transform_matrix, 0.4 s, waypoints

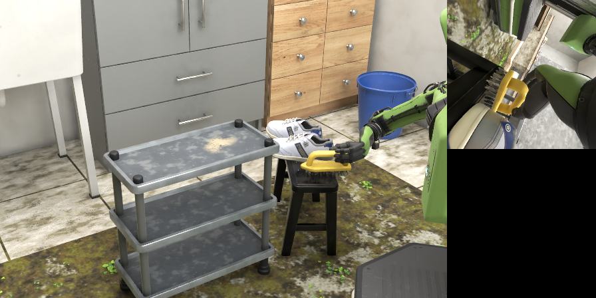R 339 -515 366, 93 31 -19, -32 95 -1, 47, tips 15 16 125, 21 77 125, 4 78 125, -12 77 121. Camera 312 1172 1217, 21 -87 -45, -97 -23 0
matrix: -0.177 -0.323 0.930 0.339 -0.075 0.946 0.314 -0.515 -0.981 -0.014 -0.191 0.366; gripper: 0.047; thumb: 0.015 0.016 0.125; index: 0.021 0.077 0.125; middle: 0.004 0.078 0.125; ring: -0.012 0.077 0.121

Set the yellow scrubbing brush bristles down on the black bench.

matrix: -0.202 -0.397 0.895 0.283 -0.058 0.918 0.394 -0.536 -0.978 0.028 -0.208 0.379; ring: -0.012 0.078 0.121
